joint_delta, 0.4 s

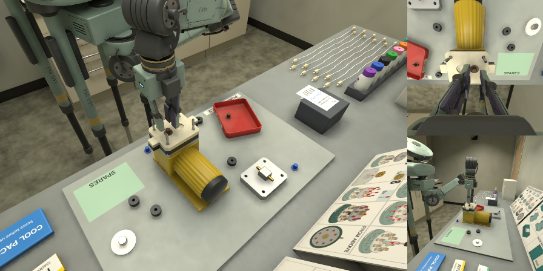R joints -34 119 64 103 54 106 113, 577 -190 180, -1 0 -100, -25 -97 0, 20. Torso joints 600. Base. Camera 879 -473 574, -38 56 -74, 81 58 2

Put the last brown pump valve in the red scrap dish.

R495487510523511485492500 B500500500
